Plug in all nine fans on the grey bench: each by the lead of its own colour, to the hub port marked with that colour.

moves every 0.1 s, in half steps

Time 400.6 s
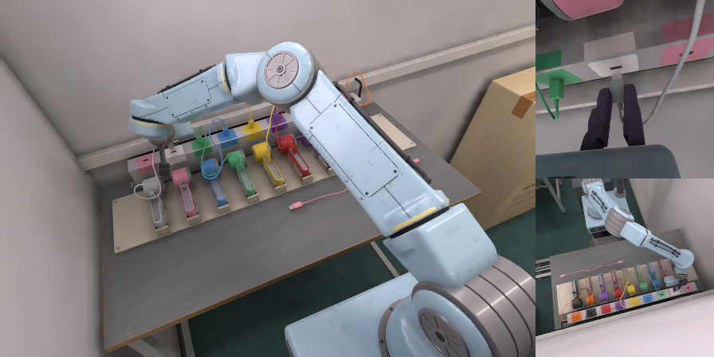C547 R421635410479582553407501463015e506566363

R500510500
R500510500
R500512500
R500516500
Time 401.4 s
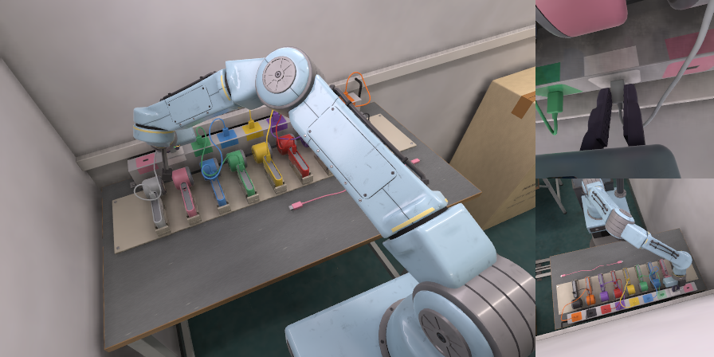C547 R421639410479582554407501462015e505568364

R500526500502500501500
R502512501498500499500
R501500503495500498500
R501498503
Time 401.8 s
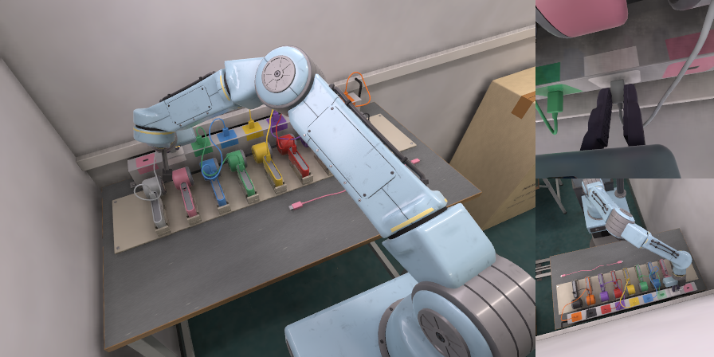C547 R421639410479581554407501462015e505567363

R500496500
hold
hold
R500496500500500500510
hold
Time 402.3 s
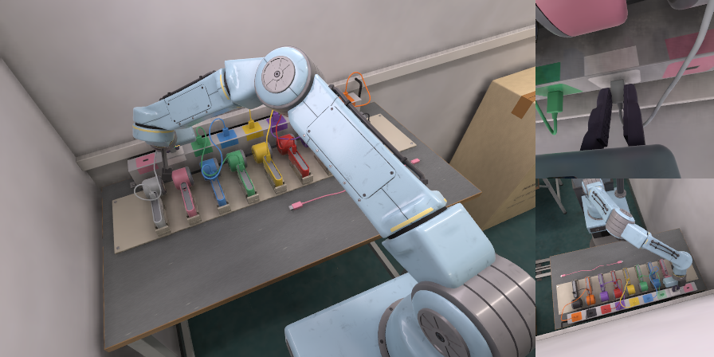C547 R421639410479582553407501462015e505568364

hold
R502502501
R501496498
R500484491498502499500
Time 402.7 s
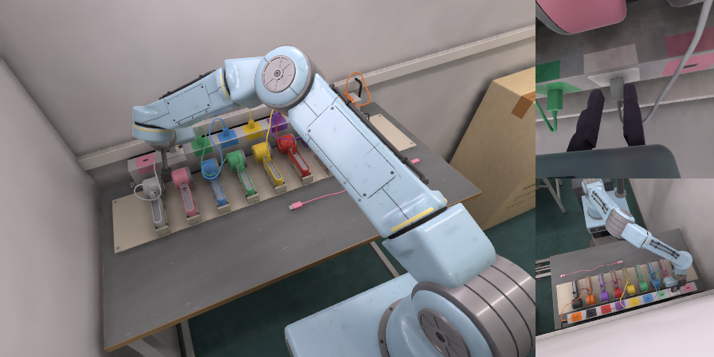C547 R421638410479582553407501462025e505567363

R502462486495500498500e506482496
R504440482489500495500e511474494
R508424482485500493500
R505414478484500493500
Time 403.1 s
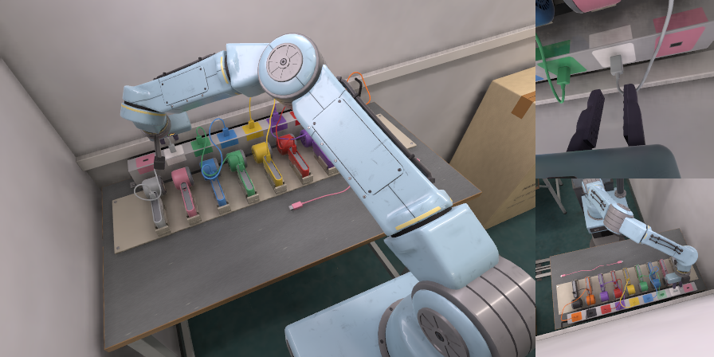C547 R422626406482586547407501463025e507561362

R515406476482498492500
R527404475477494492500
R553424480474488489500e541462501
R583460486473478486500e570470520
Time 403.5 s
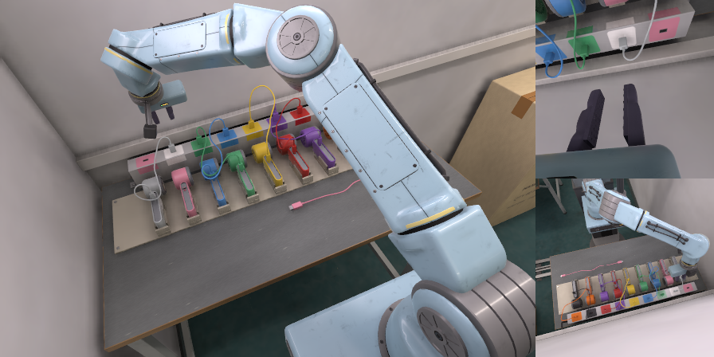C547 R429606401487594532409501458025e512551359

R608494493473470486503
R620514496476466485500
R617524497479466484500
R618526500479468484500e584494522
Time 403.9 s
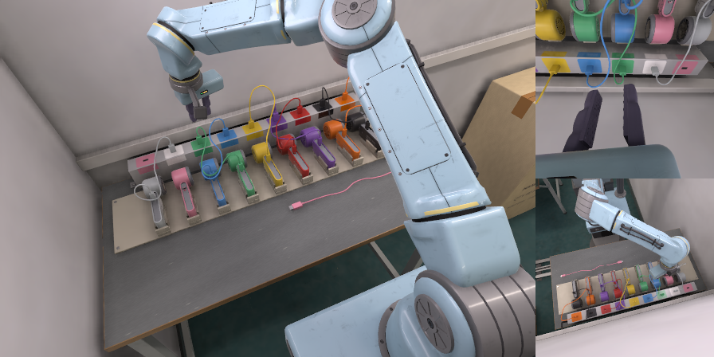C547 R453607400492599512422501438028e532546364

R621526499480468482500e580498518
R621526499480466480500e572496510
R615524498483466479500e562492503
R619526498486466478503e557488499
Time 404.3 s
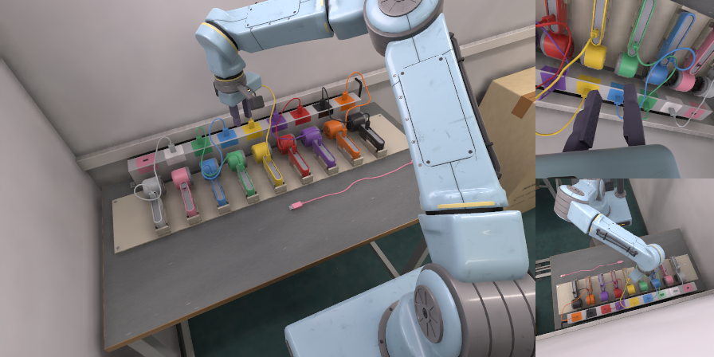C547 R479613399505600497440501420028e548545367

R621526499486466476500e553486495
R616524499488468477500e547486493
R616524499489468475500e544486489
R617522497492466474500e539484487
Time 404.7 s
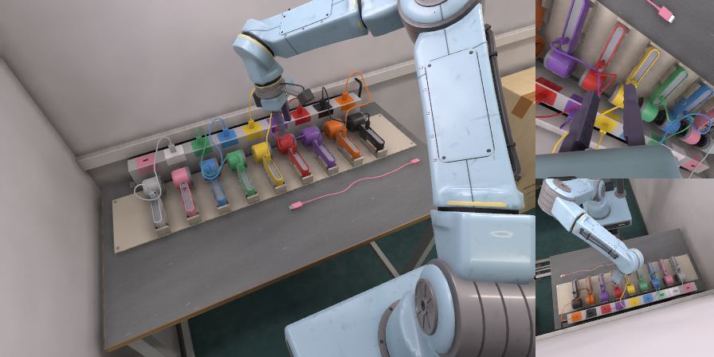C547 R505618399524597491462501407031e559541365

R615522498492466474500e535482485
R614522500494468475500e533480484
R617524502496468474503e532480482
R616524499497466472500e530482481
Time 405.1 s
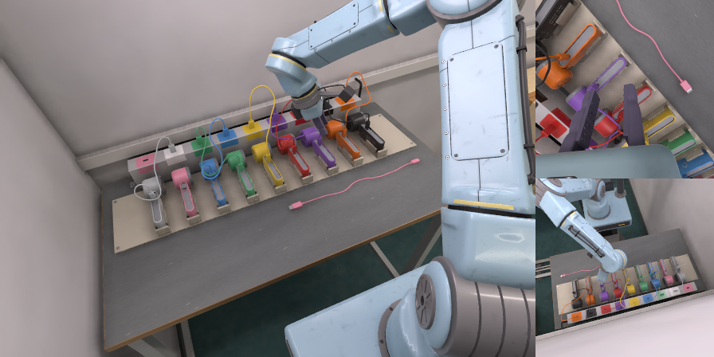C547 R531623398544590495487501401031e567537362

R615522498499468473504e530482481
R614522500501468474500e530482481
R614522500502468475500e529484480
R615522498504468476500e530488481
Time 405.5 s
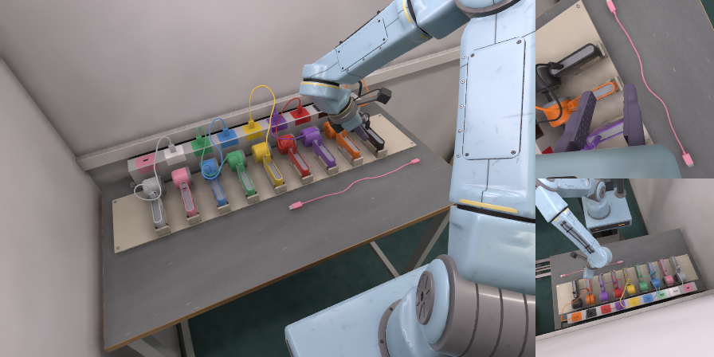C547 R556628398561579508512500401035e574534358

R615522498504468476500e531490483
R612522499507468475500e531494485
R607530500509468475503e531504494
R603540500510470478500e532518506
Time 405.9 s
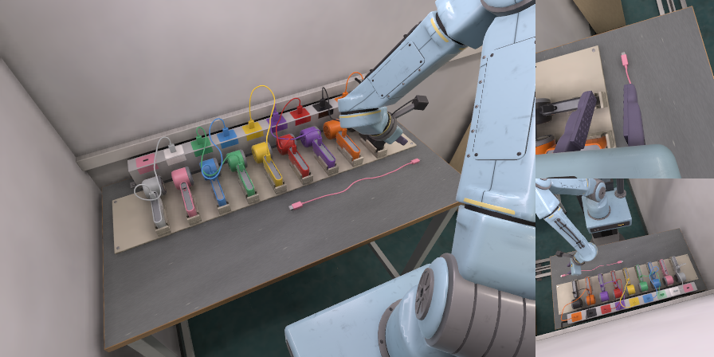C547 R581634398570566527536500407036e581533355

R585554501507476484500e531536523
R558570502505484489500e525554537
R532566501505490494500e515558540
R513550499
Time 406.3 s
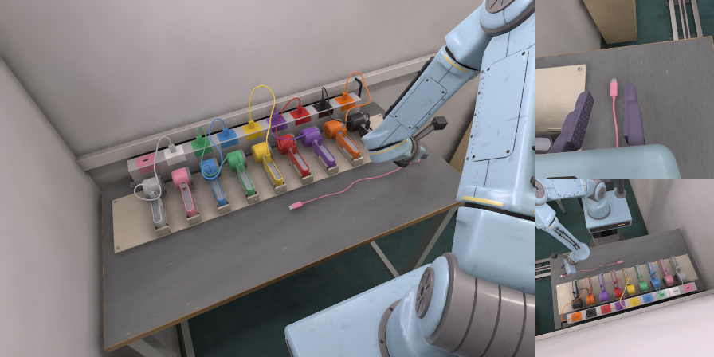C547 R595647398571558539548500412038e587543361

R503528499501498498500
hold
hold
hold
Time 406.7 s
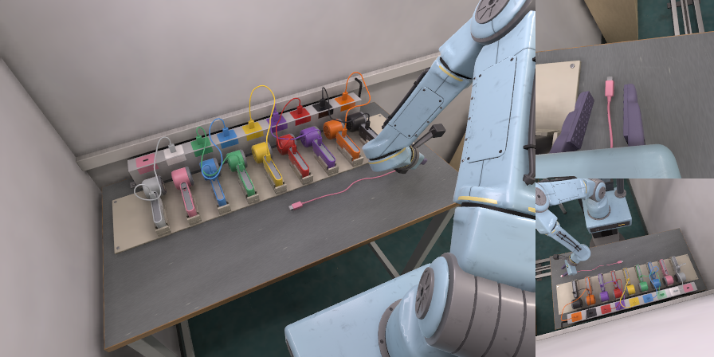C547 R596651398572557540549500413038e587546364

hold
R508512508500496500497
R513524515500492500494
R513530515500492500500
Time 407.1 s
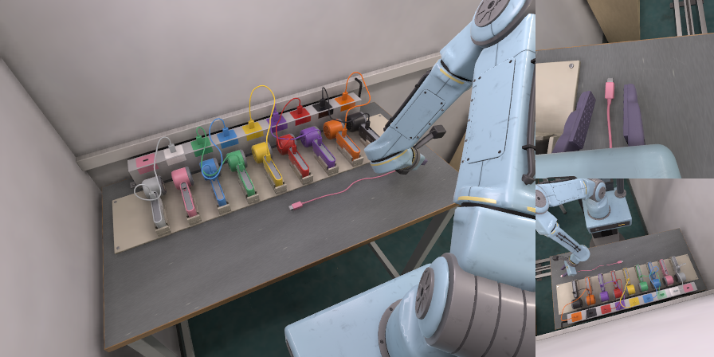C547 R597653399571557542551500414036e588548365

R510530511500492500500
R506528507
R503520503
R499510502
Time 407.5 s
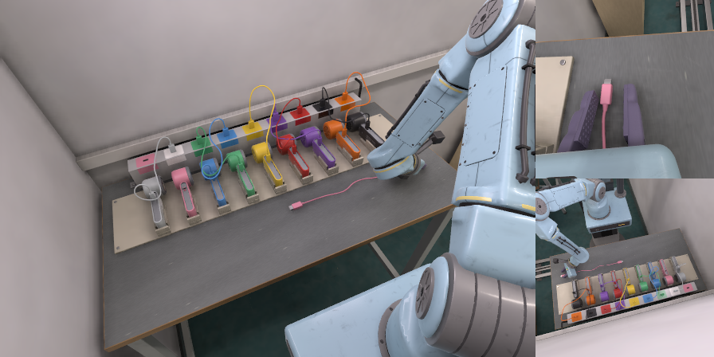C547 R598659401569557545554500416032e589553367

R500504500
hold
R500504500499500502468
hold
hold
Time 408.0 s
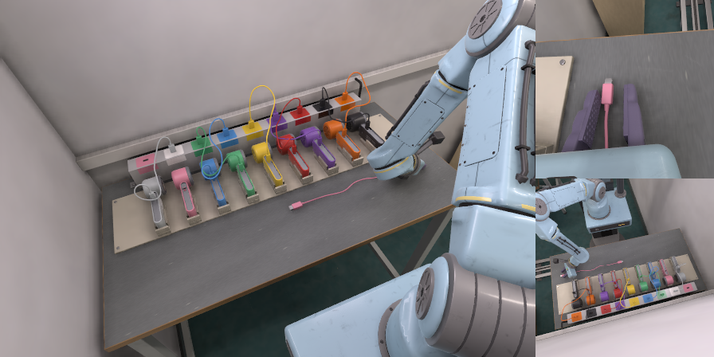C547 R598659401569557545554500416023e589553367

hold
hold
hold
hold
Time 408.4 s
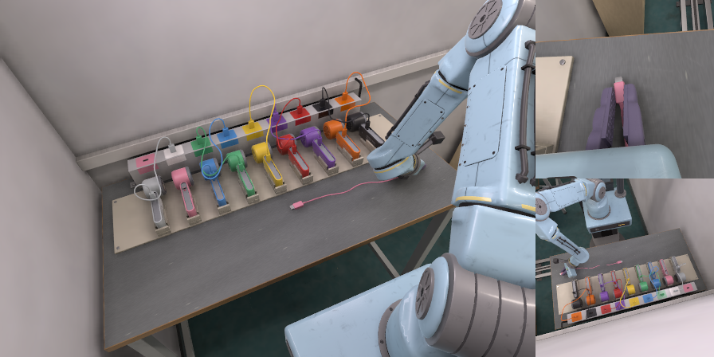C547 R598659401569557545554500416011e589553367

hold
R500494500e510494493
R496480498
R487456490498504504500
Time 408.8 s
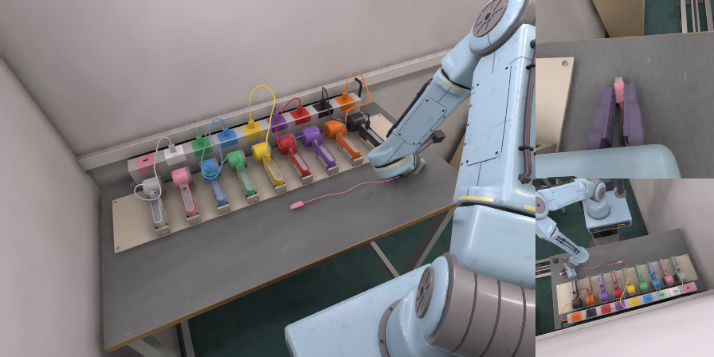C547 R598658401569557545554500416011e589552366

R473442482495508506500
R449450466492516512500
R428466455490524517500e483464479
R415478449488528521500e487476485
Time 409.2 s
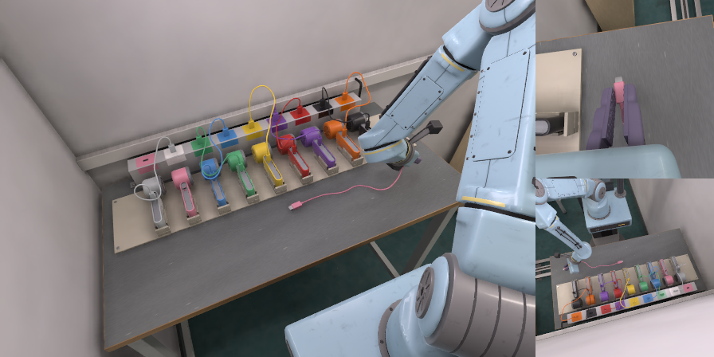C547 R588647394568565534545500410011e586541360

R415484445489528524500e489484491
R412486443491528525500e490488493
R412488443491530525500e493492497
R410488442493530525500e496496498
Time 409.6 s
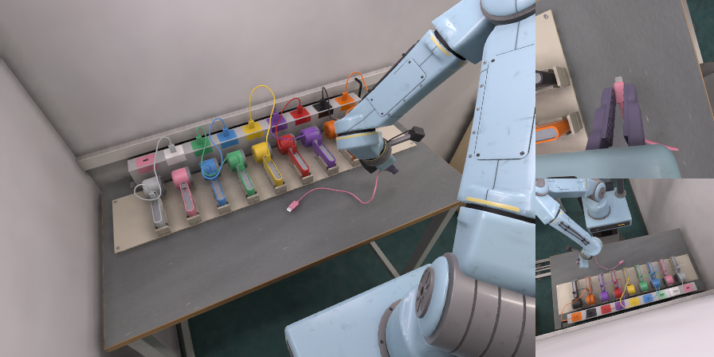C547 R571644383561577518527501404011e584538358

R410486442495530526500e499500502
R410488442495530526500e500504504
R406488441497532527500e501510507
R404486440499532528500e502512510
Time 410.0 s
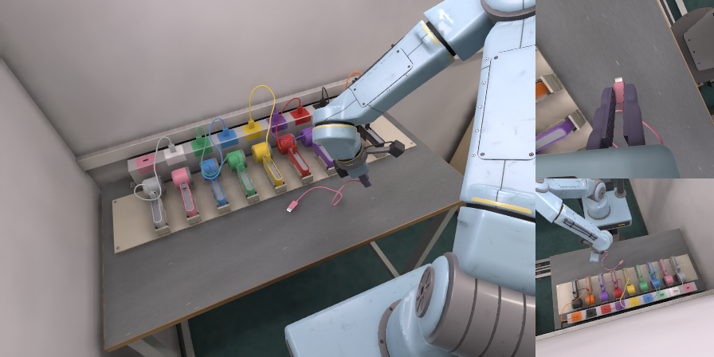C547 R551641371547588503505501400011e583538359

R404486440500532529500e500514511
R404486440502532529500e495518515
R400486440502532529500e487518518
R398486448505532528500e477520523
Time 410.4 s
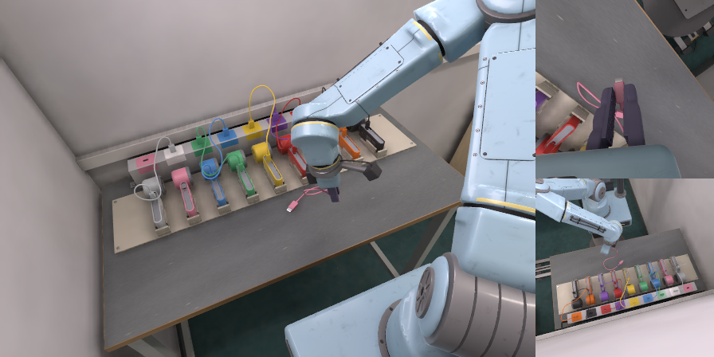C547 R530637358527596496481501402011e581541362

R395488460507534527500e468522523
R391490480509534528500e459520523
R388492501511534529500e453518523
R387492522514534528500e448518523
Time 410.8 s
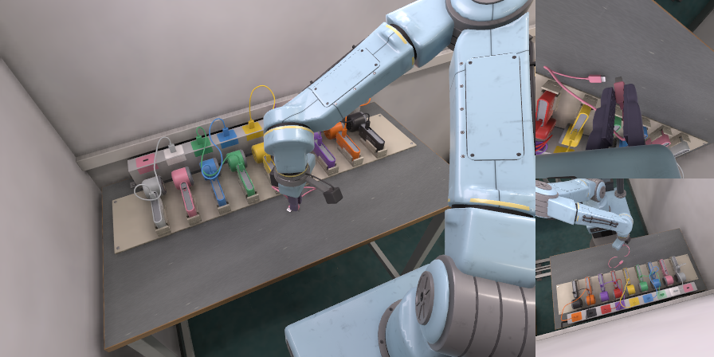C547 R503634351502600499454500411011e572545366

R392494535515532526500e445518519
R396496541515532524500e441516515
R397496544516532523500e434512510
R399496545520530520500e430510506
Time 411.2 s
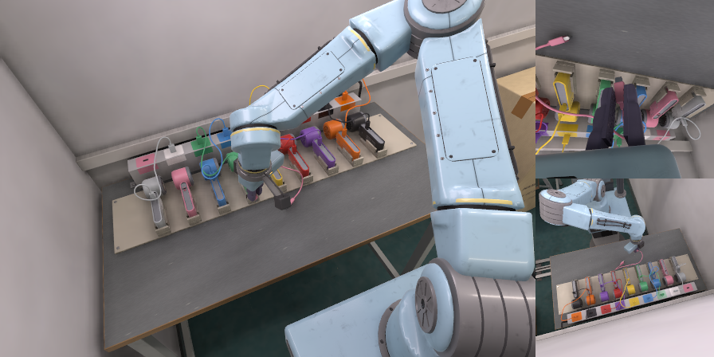C547 R480633360486598512434500425011e559548370

R400496543520530520500
R402496542519528517500
R404494543519528515500
R410496541522528514500e418514492
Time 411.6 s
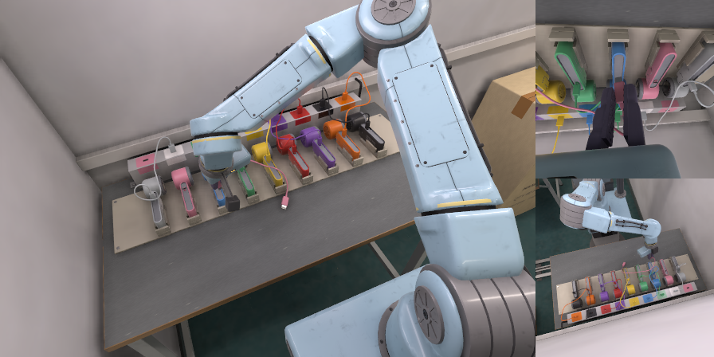C547 R458632369478593530420500441011e541550369

R412496540522528514500
R412500540521526512500
R418508536520524509500
R439526528516518507500
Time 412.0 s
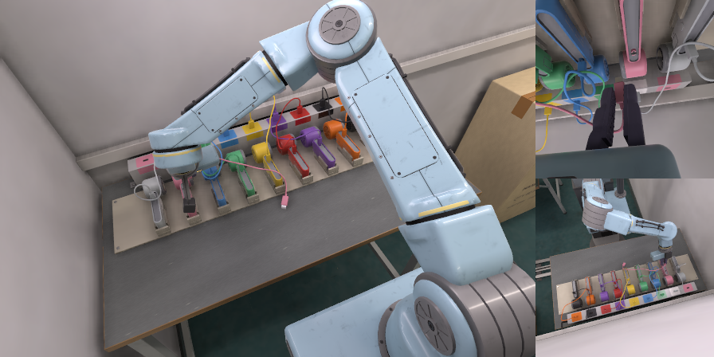C547 R439632377478585548409500458011e523554366

R461542520511512505500
R482538512
R494526504502502501500
R500512500
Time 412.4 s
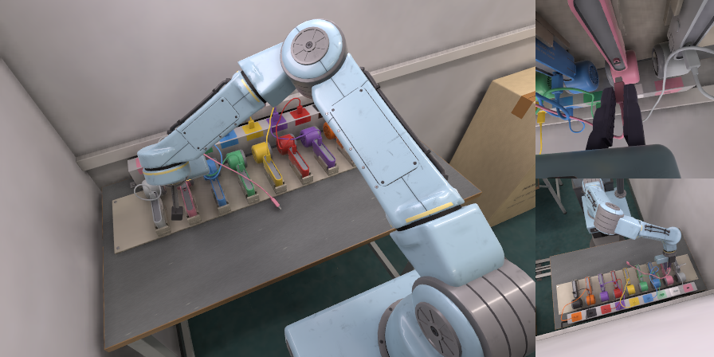C547 R434639380478582553407500463011e516560366

hold
hold
hold
hold
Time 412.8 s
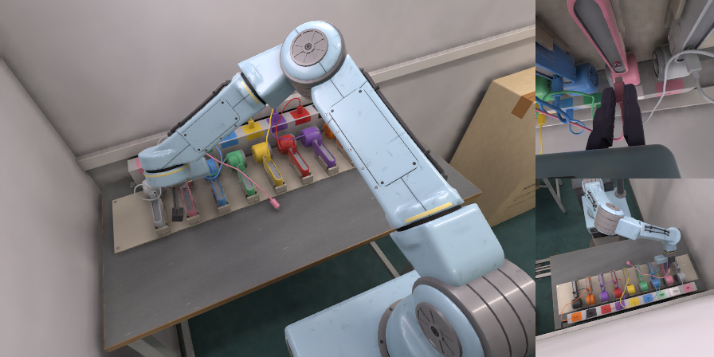C547 R434640380478582553407500463011e515560366

hold
hold
hold
R500508500501500498500
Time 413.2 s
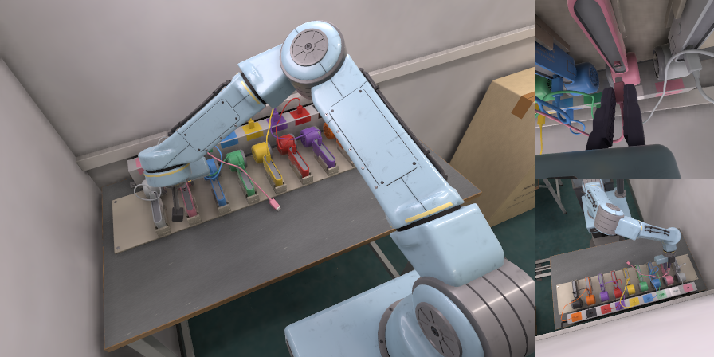C547 R434640380478582553407500463011e515560366

R501516498501502498500e492514503
R498516499
R500512500
R500508500
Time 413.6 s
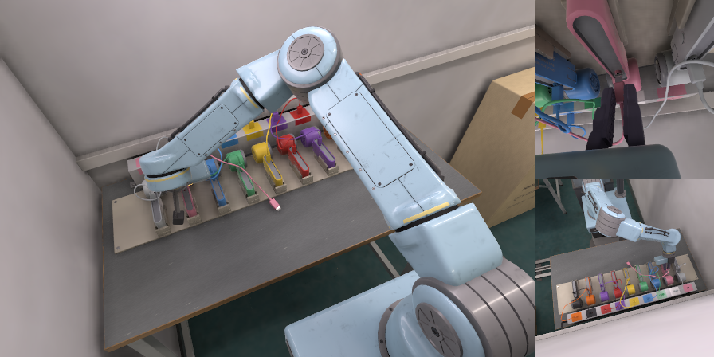C547 R434643380479582554407501463011e514562366

R500510500
R500514500
R500520500
R500528500
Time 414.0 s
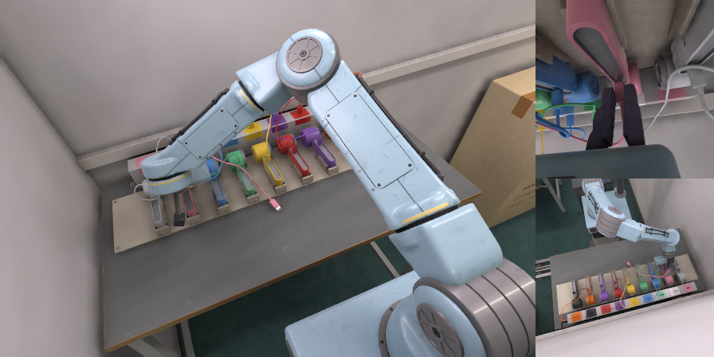C547 R434644379479581554407500463011e514563367

R502530501
hold
R502524501
R502512501
